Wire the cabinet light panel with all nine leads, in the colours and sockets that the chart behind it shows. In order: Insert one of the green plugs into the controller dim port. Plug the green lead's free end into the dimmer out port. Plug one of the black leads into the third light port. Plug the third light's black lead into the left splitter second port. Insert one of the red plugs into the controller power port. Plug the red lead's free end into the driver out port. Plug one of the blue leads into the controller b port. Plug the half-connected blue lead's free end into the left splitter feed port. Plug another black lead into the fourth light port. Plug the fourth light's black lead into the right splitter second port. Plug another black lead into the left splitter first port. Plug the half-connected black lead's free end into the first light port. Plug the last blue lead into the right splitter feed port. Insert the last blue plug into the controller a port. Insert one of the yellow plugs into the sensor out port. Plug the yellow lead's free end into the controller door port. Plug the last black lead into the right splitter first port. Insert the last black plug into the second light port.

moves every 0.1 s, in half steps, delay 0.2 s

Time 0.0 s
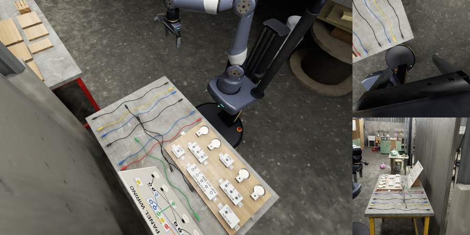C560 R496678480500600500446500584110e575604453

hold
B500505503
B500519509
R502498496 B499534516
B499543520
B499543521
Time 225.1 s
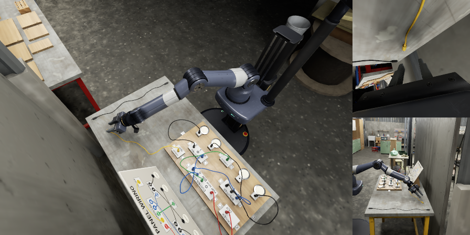C560 R405739363418558498501497400040e524669395

R498508501
R502502499500500500500
hold
hold
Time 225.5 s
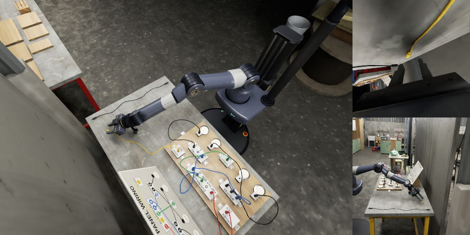C560 R403745365418557497503500400040e522675396

hold
hold
hold
R503496501
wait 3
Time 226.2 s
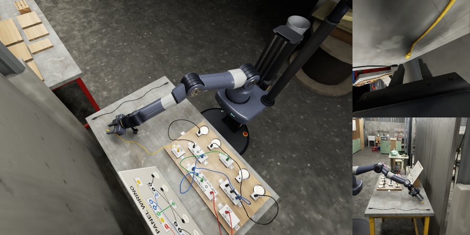C560 R403745364418557497503500400040e522675396

R494510501500500500492
R488522502
R490528503
R498520501
R501514502
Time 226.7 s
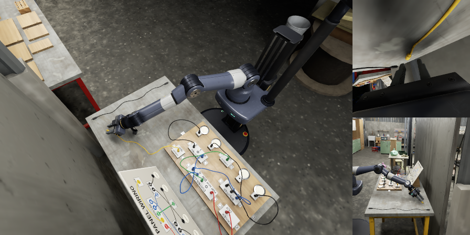C560 R402747364418557498503500400032e522679396

R501510502
hold
R503500501
hold
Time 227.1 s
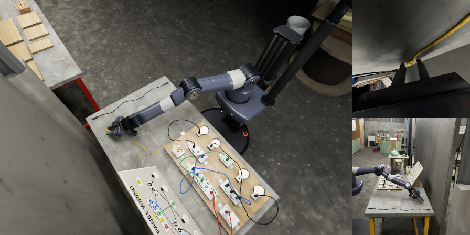C560 R401751364418557498503500400032e521683396

R503500501500500500468
hold
hold
hold
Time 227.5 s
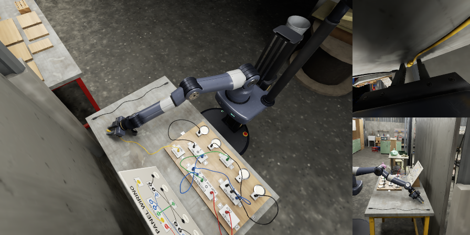C560 R401751365418557498503500400028e521683396

hold
hold
hold
hold
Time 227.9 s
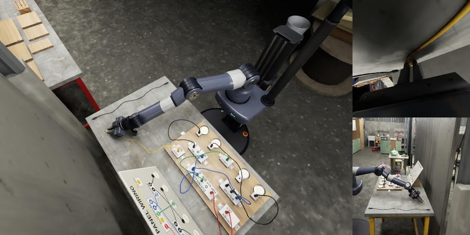C560 R401751365418557498503500400010e521683396

R503474501
R506446499497502499500
R513414495492508498500
R522400490485516494500
R532386484480522493500
R542384481476524490500
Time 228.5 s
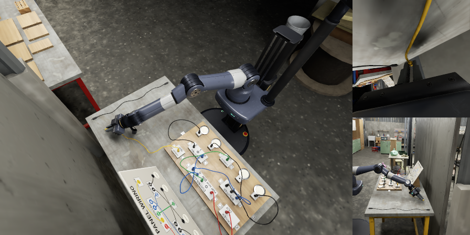C560 R402742364418557498500497400010e523674396

R559388471472528491500
R577402461468530488500
R592430452467534486500
R605452445465536487500
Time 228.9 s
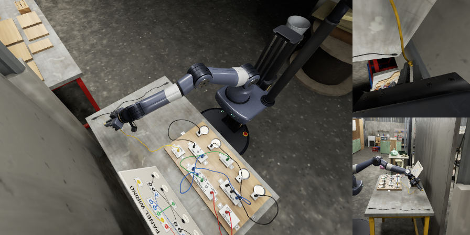C560 R409720360421562501485483403010e530655394

R613472440464538486500
R616486441462538485500
R617496439460540486500
R619498438459542484500
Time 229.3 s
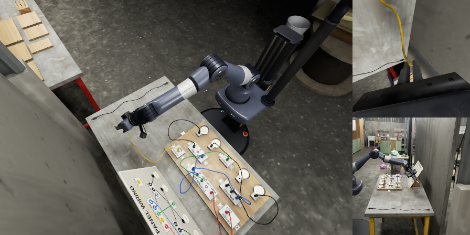C560 R433706347429570504455460420010e543640390

R617500439458544482500
R615502439457542485500
R615502439457542485500
R617500439456542483500
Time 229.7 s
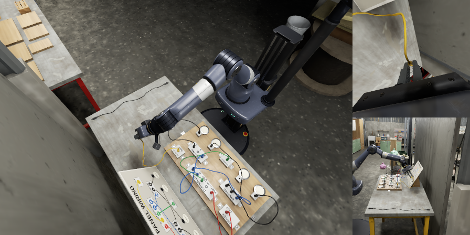C560 R455705335437578503433447448010e555631386

R617500439456544483500
R613500440459542484500
R613500440459540484500
R613498440459540484500
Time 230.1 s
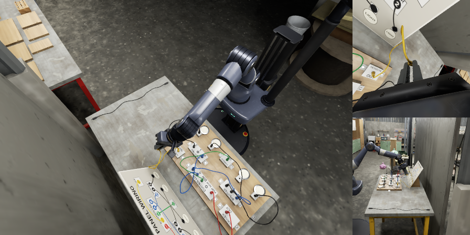C560 R483705320447584494416447497010e566625384

R615498439460540486500
R617500439462538485500
R615502439463536487500
R615504439465534487500
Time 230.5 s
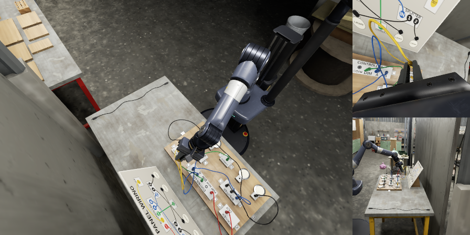C560 R508705306453587484416461537010e577620383

R612512441468532488500
R605528445469530490500
R577564457472526491500
R546594472476522490500
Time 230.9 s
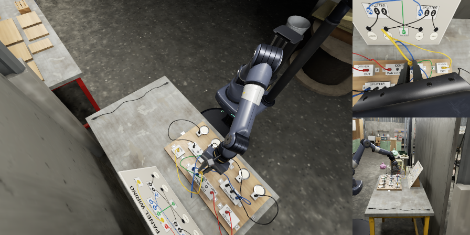C560 R533707293455585473427482565010e586619380

R513600486483516494500
R496588493488510495500
R492566498
R494540501
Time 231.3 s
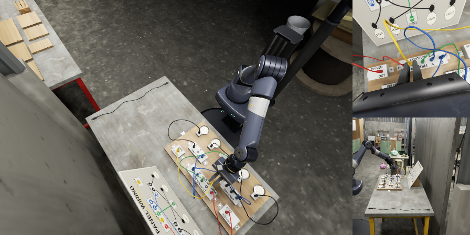C560 R545724285455583467438498578010e589625371

R497520502
R497510502
hold
R499500503
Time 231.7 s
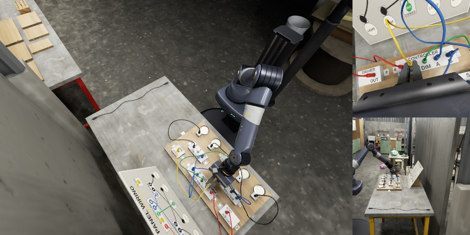C560 R544735285455583466440501580010e587630366

hold
hold
hold
hold
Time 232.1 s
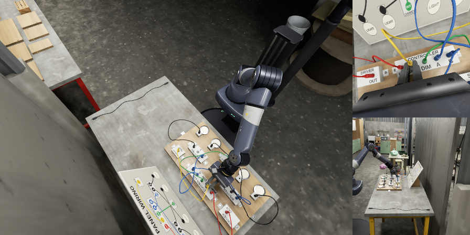C560 R543736285455582466440501580010e587630366

hold
R499498503
hold
hold
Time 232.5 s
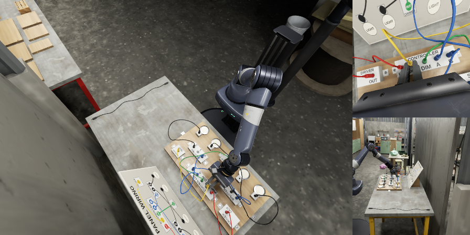C560 R543736285455583466440500580010e587630366

R498500505
R498502505
R499506503
R501510502
R501514502
R499520503
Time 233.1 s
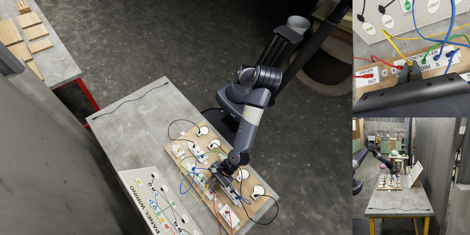C560 R543737285455583466440500580010e586631366

R498522501
R497522502
R496522500
R496524500
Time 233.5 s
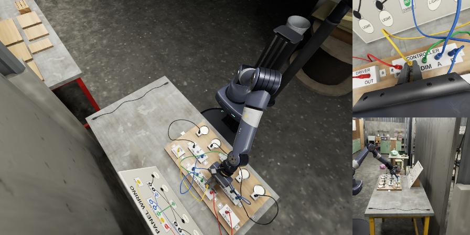C560 R543740285455582465440501580010e586632364

hold
R496522500
R497510502
R499498503
